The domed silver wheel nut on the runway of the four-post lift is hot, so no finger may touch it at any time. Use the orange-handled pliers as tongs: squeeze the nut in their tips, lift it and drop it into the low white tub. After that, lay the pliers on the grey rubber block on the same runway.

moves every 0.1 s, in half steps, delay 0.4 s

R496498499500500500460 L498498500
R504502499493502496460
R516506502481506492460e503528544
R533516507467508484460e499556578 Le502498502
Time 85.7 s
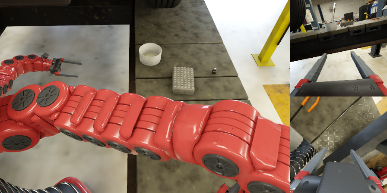C550 R548635272500600500573500432080e505573294 L412700464599517498497509400080e334677418

R549522519454510475473
R561530538449508464500
R570532561447506453500
R567538583453500446500
R559540603461494444500
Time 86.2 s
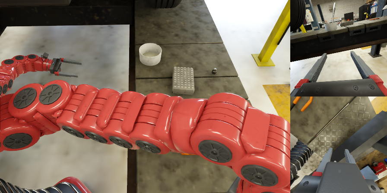C550 R552638273506599487570487430029e505580302 L412700464598517499497509400080e334677418

R544542616475490445500e426646528
R532542622488488446500e428630492
R517548625499486451500e440616468
R504556630508484455500e448610460
R489564633520484457500e451608462 Le502500500
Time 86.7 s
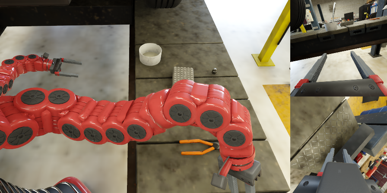C550 R565646288536584460558446439029e495608319 L412700464598517499497509400080e334677417

R474568636530486460500e450606468 Le503500505
R458568630541488462500e443606471
R445562625551492464500e437602478
R433558614558498468500
R426552600564502469500
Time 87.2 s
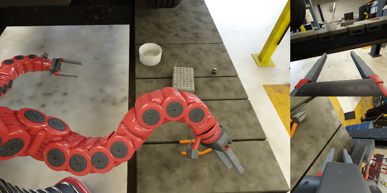C550 R566655313564569467543432441029e484629313 L412700464598517499497509400080e334677417

R422546583570508473500 L498498498
R419538562571514477500
R419534539572520481500e400588500
R423526515571528485500e396580505
R428522494567532486500
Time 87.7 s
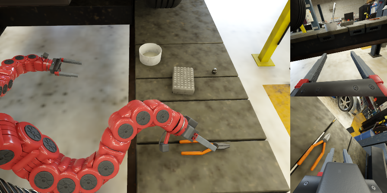C550 R556666334578561489532445422029e474645310 L412700464599517499497509400080e334677418

R435520477560534489500
R450514475547530492500
R468508478530520494500
hold
hold
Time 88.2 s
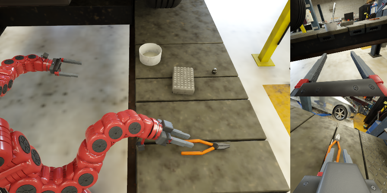C550 R539673339585552503511487401029e450664309 L412700464599517498497509400080e334677418

hold
hold
hold
hold
hold
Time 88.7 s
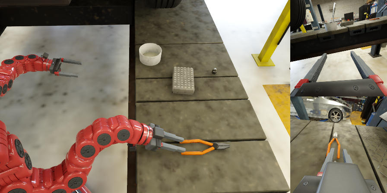C550 R536674337587550502502500400029e444667310 L412700464599517498497509400080e334677418

R499496496
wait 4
R509514498
R517530496
R526548494
R528558494
R524554495500500498500
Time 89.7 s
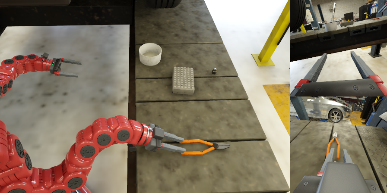C550 R536674337587550502502500400029e444667309 L412700464599517499497509400080e334677418

R517550496
R509538496
R505530497
hold
R500510498
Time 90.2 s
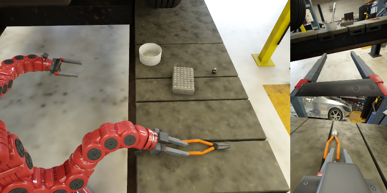C550 R541683336587550501502500400029e444671309 L412700464598517499497509400080e334677418

hold
hold
hold
R498498500500500500471
hold
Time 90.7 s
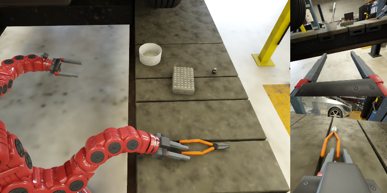C550 R542688336587549501502500400029e443673309 L412700464599517499497509400080e334677418

hold
hold
hold
hold
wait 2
R500474498 L520496492513508507460
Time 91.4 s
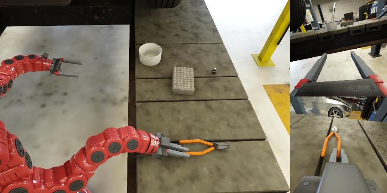C550 R542688336587549502502500400011e443673309 L412700464599517499497509400080e334677418

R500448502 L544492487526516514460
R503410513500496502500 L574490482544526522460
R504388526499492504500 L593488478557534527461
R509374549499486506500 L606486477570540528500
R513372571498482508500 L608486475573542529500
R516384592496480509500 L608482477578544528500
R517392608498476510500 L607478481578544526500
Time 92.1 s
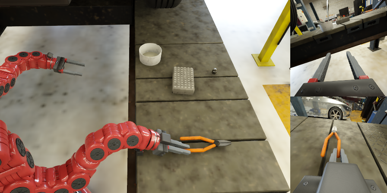C550 R542678338586551502503499400011e448668311 L421700462596527492484526405040e340674421

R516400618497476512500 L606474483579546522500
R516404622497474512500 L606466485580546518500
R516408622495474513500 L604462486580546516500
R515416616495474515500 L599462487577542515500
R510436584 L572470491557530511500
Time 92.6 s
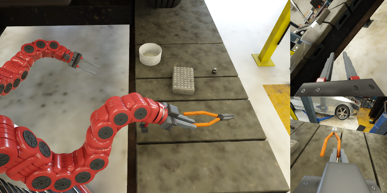C550 R545657355581558512516498401008e465652323 L442697458585551485452562438028e356666427

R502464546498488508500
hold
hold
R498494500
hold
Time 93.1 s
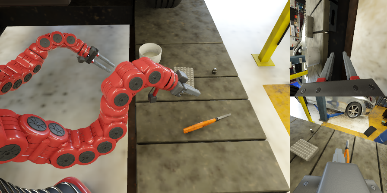C550 R549643375573565521531497405000e476636338 L459691456576564490435574484028e372658429

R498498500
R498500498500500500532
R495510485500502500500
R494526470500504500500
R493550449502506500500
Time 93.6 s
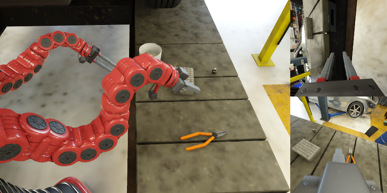C550 R549642375573565522532497405000e476635338 L460691456576564491435575486028e372658428

R493572431502510502500
R494588417502512502500
R493596410501516504500
R490600408501516504500
R492596410503516503500
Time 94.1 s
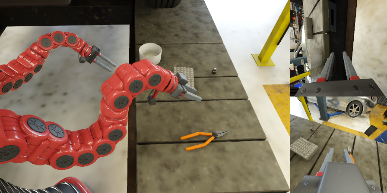C550 R548649369573565521529498404032e474641333 L460691456576564491435575486028e372658428

R491592414503514503500
R491580422502512502500
R492558443
hold
hold
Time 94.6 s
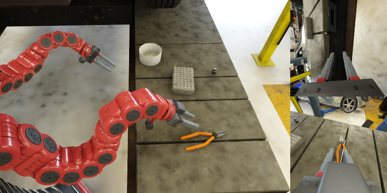C550 R547668352573566514519500402032e466654321 L460691456576564491435575486028e372658428

L498498500
hold
hold
R506514493500496500496
R513532489500490500500
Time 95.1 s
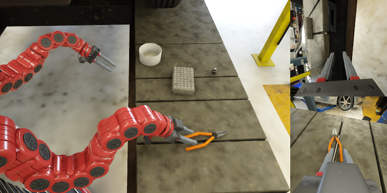C550 R546675345573567512516500401032e462659316 L460691456576564491435575486028e372658428

R526550485502484500500
R534560487502482500500
R536556494502486500500
R533544499500490498500
R528534504
R521522505
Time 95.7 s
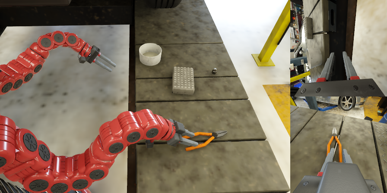C550 R549681344572567516521500402028e463661313 L460691456576564491435575486028e372658428

R514512503
hold
hold
hold
R502504500500500502472
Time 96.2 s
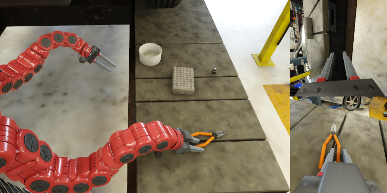C550 R555689344572567520527500404028e465663312 L460691456576564491435575486028e372658428

hold
hold
hold
hold
hold
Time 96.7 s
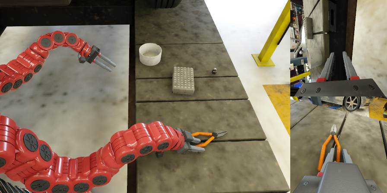C550 R555689344572567520527500404020e465663312 L459691456576564491435575486028e372658428

hold
R500486498
R500470498
R500452498
R500442500
R496452499
hold
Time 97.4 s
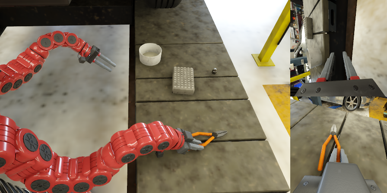C550 R555689344571567520527500404011e466663312 L460691456576564491435575486028e372658429

hold
R500492500
hold
hold
hold
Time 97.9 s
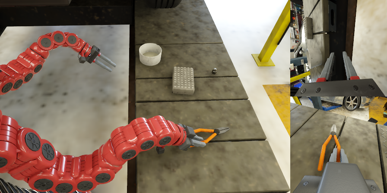C550 R556681344571568519527500404011e468659312 L460691456576564491435575486028e372658428

hold
R496496499502500498500
hold
hold
R496494499500500498500
hold
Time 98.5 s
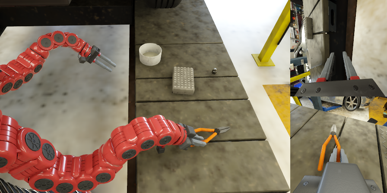C550 R556681344571567520527500404011e468659312 L460691456576564491435575486028e372658428

hold
R498496500
hold
R498486502 L505494497508504500497
R497464505 L515486495521512499497
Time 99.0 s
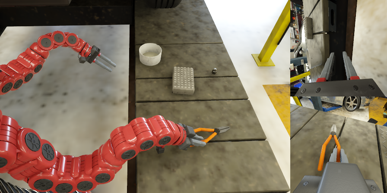C550 R556681344572567520527500404011e467659312 L460691456576564491435575486028e372658428

R495440515500498500500 L531474491539522499500
R494420527500496500500 L544464487556532496500
R492412545500494500500 L553456483568540497500
R493408560500492500500 L557450482575542496500
R492410574500492500500 L562444481577544497500
R490412582500492500500 L564440480577544495500
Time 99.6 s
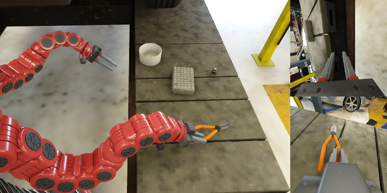C550 R555674346571567520527500404011e470656314 L464688455576565495435576504025e375656427

R487416587502490500500 L563436475577544495500
R488416590502490500500 L561436475579542495500
R486420589502488500500 L560432472580540498500
R486418589500488500500 L562428471581540496500
R486418589500488500500 L562424469581540496500
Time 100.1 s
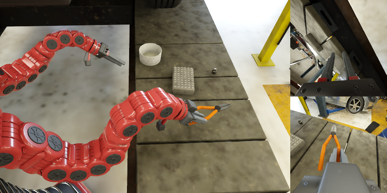C550 R554659358570568523532499405011e475647322 L475679452577564504444564553025e381653425

R486418589500490500500 L560422468580538498500
R486416589500490500500 L557422466580536498500
R486416591502490500500 L557418464582534498500
R486416591502488498500 L556414461583532496500
R484418589502488498500 L554412461585532497500
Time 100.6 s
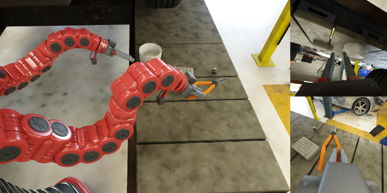C550 R553644376567568528539500408011e480635335 L487666447581557515466525591025e388649421

R485416587500490498500 L552410458584530498500e530464478
R485418587500490500500 L551406456584528498500
R487418587500492500500 L549402454587524497500
R485420585500492498500 L546402451587522497500
R486426579 L542398448587520497500
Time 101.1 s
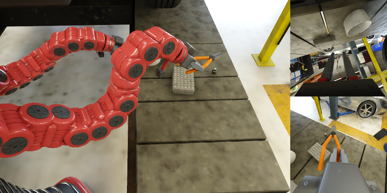C550 R551627395564569533546500411011e483618352 L500649439586544525490466594025e396642415

R487432569 L540394448589518497500
R489448551502498498500 L537392447589514497500
R491466531e494472527 L535390444589510497500e550500452
Re499488512 L529394443585508497500e550506452
L524402448577504497500e545504457
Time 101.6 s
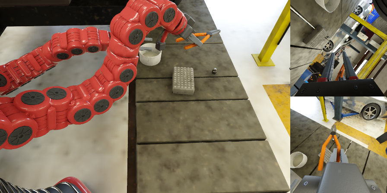C550 R549614411562570536550500413011e481602366 L509630430591526531502420560025e402635409

Re501502506 L515426460558502497500e530500468
L508452475535500498500e519500480
R496496499
L497488497506500499500
R496496499 L496494499
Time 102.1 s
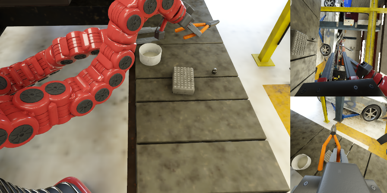C550 R548610415562569536550500414011e479598370 L516612420593507535504401509025e409634401

hold
hold
R496498499 L496500499
R496504499e501506504 L496506499e502512500
R496516499e502516502 L496518499e502522500
R496530499e501532504 L496532499e502536500
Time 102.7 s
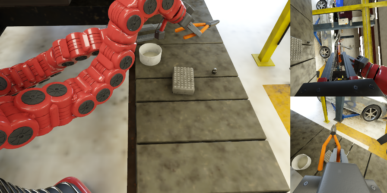C550 R548610415562569536550500414011e479598370 L516609419593504536503400502025e411634400

R496542499e499546506 L496544499e502548500
R496554499e500560508 L497558497e502560500
R497566497e500570508 L498568498e500570498
R496572499e501576506 L498574500e498574498
R496570499e501572506 L496570499e500572500
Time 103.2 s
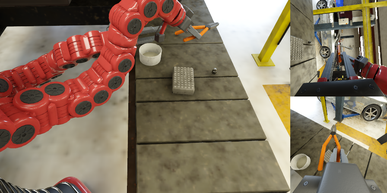C550 R548614415562569536550500414011e480603369 L516614419593504535503400502025e411638400

R496566499e500570508 L496568499e500568500
R496560499e500564508 L496564499e500566500
R496558499e500564510 L496562499e502564500
R496558499e502562511 L496560499e502564500
R497558497e502562511 L496558499e502564500
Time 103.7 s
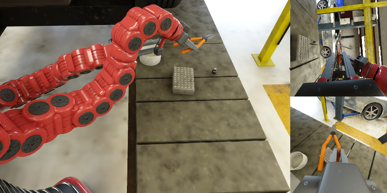C550 R548627415562569536550500414011e479614369 L516626419593504535503400502025e410649400

R497560497e502566509 L496562499e502566500
R496558499e502564509 L496560499e502564500
R496558499e500562508 L496560499e502562500
R498558500e500560508 L498558500e502562500
R496558499e500562508 L498558500e502562500
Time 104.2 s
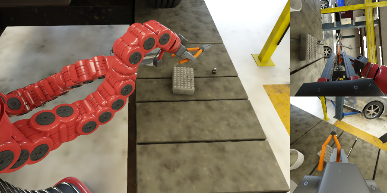C550 R548641415562569536550500414011e479629369 L516640419593504535503400502025e410664400

R496558499e500562508 L496560499e502564500
R497558497e502564509 L496560499e502564500
R498558498e502562509 L496560499e502564500
R498552498e502558509 L498554500e502560500
R496544499e502550511 L498546500e504554501
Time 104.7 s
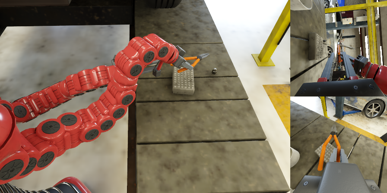C550 R548653415562569536550500414011e479641369 L516652419593504535503400502025e410676400

R496530499e502536511 L496532499e504540501
R496516499e502524509 L496518499
Re502510509
hold
hold
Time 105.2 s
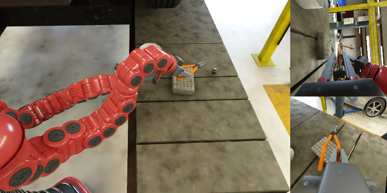C550 R548663415562569536550500414011e479650369 L516662419593504536503400502025e410686400

hold
L522500503
L546500506500502498500
L568500507
L576502507502502498500
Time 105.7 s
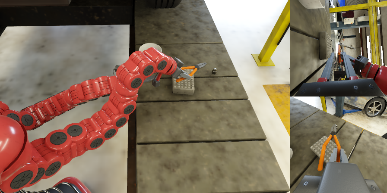C550 R548665415562569536550500414011e479653370 L516664419593504536503400502025e411689400

L569504505
L554502504
L531500499500500500500
L515500497
hold
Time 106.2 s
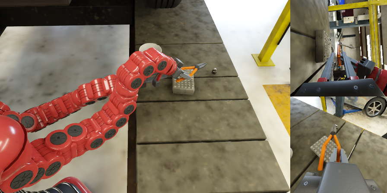C550 R548665415562569536550500414011e480653370 L528664421594503534503400501025e420687394

hold
hold
hold
hold
L494496501
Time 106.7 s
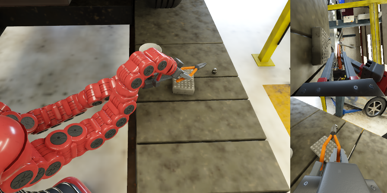C550 R548665415562569536550500414011e480653370 L533665421594503534503400501025e424686391

L492494500
hold
hold
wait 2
L498498500500500500475
L500498500
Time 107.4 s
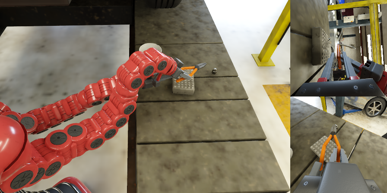C550 R548665415562569536550500414011e480653370 L532664421594503534503400501025e424686391

hold
hold
hold
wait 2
R502496498498494502510 L502496502498502502500
R511498496497490505506 L505496505497504503500
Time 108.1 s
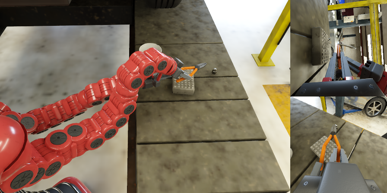C550 R548665415562569536550500413011e480653370 L532664421594503534503400501011e424686391

R519496496494482509500 L510494510494506507500
R524496495493478511500 L513492513492508508500
R530496492496474509500 L515492514490508510500
R535496491498472508500 L517492516490510510500
R538498488503472503500e560480442 L519490517488510510500
R538496486509470498500e558496435 L519490515488510510500e529458515
R534500485513470495500 L519488517488510510500
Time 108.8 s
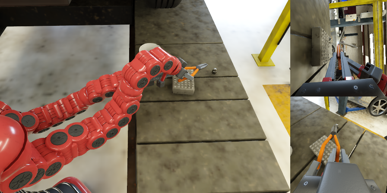C550 R552665415555573539558500418017e485647366 L535665422595509531508400505011e427682393

R534500485518472494500 L519488515488508510500
R534500487520476492500 L521488515488506510500
R534498487522480493500 L524488510488502510500
R531496489520486494500 L525492506488496510500
R528496492515490495500 L523490499490494510500
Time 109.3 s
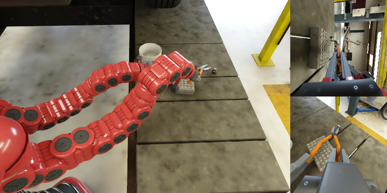C550 R559666413546573551572503431017e496646355 L539664426595520523517402512011e432674396

R517496496 L513494497
L505492497495496503500
hold
hold
hold
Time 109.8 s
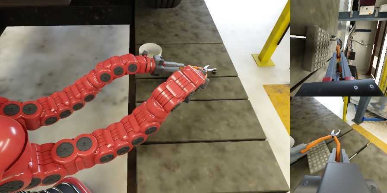C550 R566666412542564564580508440017e501649346 L545663427594529521525405520011e439662394

hold
R496496499502500500483
R496496499 L496494499501500496500
hold
hold
L496496501
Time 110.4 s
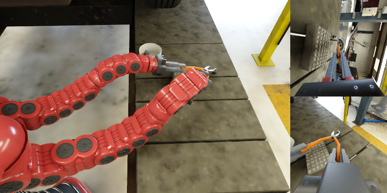C550 R567666411542563565580508441017e502649345 L545663427593531521526406522011e439661393

hold
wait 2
R505516505 L505516507
R513534513 L513534515
R524550522 L523548524
R528550529 L530550529
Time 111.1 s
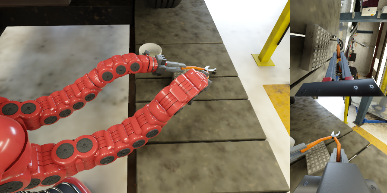C550 R567666412541563566580509441011e502649345 L545663427593530521525406521011e439662393

R528538529 L530538529
R525524524 L525524524
R517514516 L517512516
R510506510 L510504510
R506502508 L506500508
